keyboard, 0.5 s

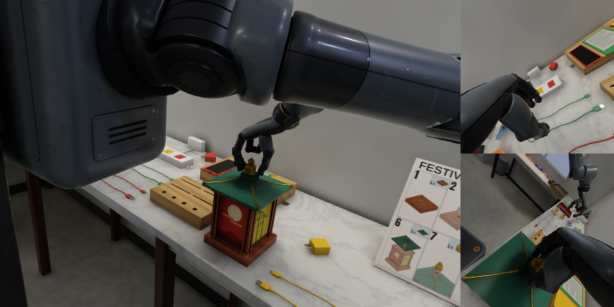R 84 313 726, 1 100 -1, -88 1 47, 33, tips 17 22 123, 26 72 125, 6 72 125, -13 40 66. L -287 328 1065, 0 100 -1, -54 -1 -84, 42, tips 16 -17 124, 26 -76 124, 6 -76 124, -13 -40 67. Base. Camera 537, 4 36 93, 99 -10 0

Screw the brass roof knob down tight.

R> a1 q56 j1
